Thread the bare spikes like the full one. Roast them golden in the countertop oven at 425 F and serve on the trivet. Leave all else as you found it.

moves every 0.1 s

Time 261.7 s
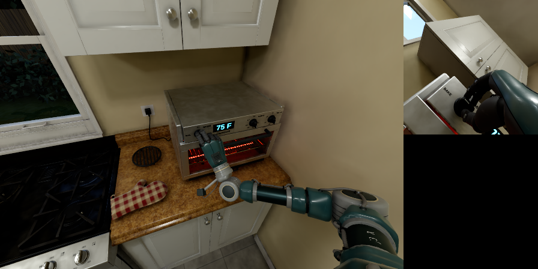C537 R499593369467500595476403492014t516534624i524565625m506560623r490540562l479540557e593594293 E486537

R501501502491501526500t498492501m500507503r500500504l500500502
R502500499494501516500t500498500m500506502
R502500495t500501500m500506503
R504499489t501502500i499499500m500505502l500500501
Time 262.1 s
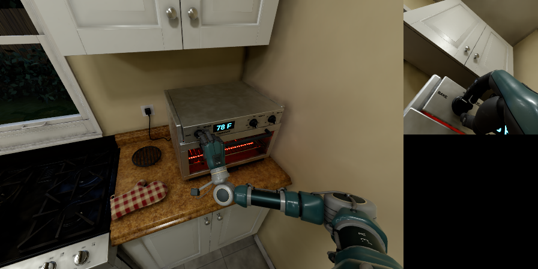C537 R500593367468501595500400501024t515528624i524565625m506568626r490540566l479540558e590598292 E486537

R505500481500500501500m500499500
R508504474499500505500m500497499
R510510472497500510500l501499501
R513516472495500515500
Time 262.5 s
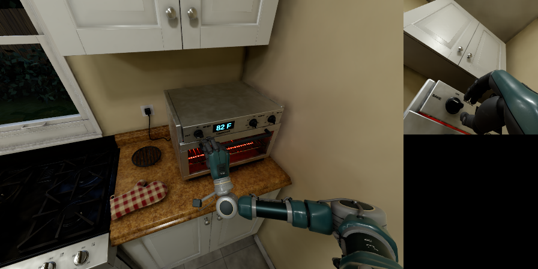C537 R504596358468500595509400503022t515529624i523564625m506566626r490540566l479539559e593600288 E486537

R514519474494500517500
R513521482494500518500e499511491
R511522492494500519500
R509523500494500519500
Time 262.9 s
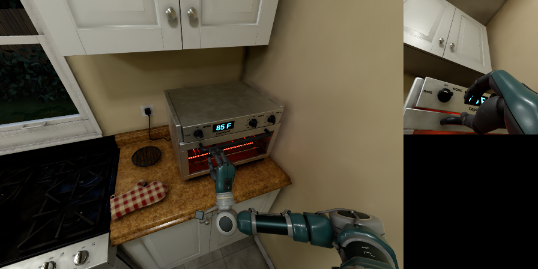C537 R509605352467500594535407512021t515529624i523564625m506565626r490540566l479539560e592605284 E486537

R508524503493501519500
R509523504493501519500
R509523503493500519500
R509523503494500518500
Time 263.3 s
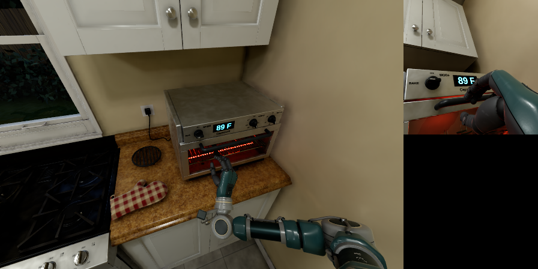C537 R514615354467500595558421520021t515529624i523564625m506565626r490540566l479539560e589611282 E486537

R508523504493500518500e493509496
R508523504493501518500e493508497
R508522504494501518500
R507519502495500515500
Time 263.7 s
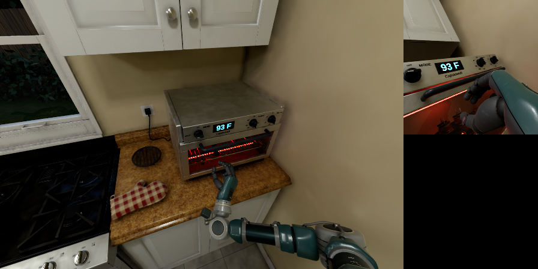C537 R517625356468500595576441526021t515529624i523564625m506565626r490540566l479539560e586615280 E486537

R505514501496500511500
R502506500
R500502500499500502500
hold
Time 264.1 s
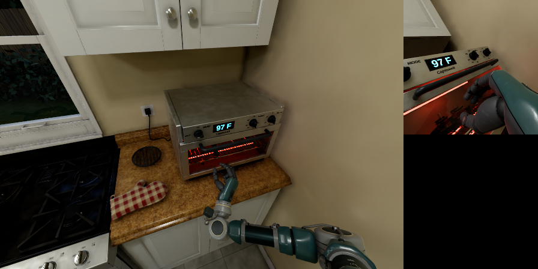C537 R518627357468500595581447527021t515529624i523564625m506565626r490540566l479539560e585616279 E486537

hold
R499499498
hold
hold
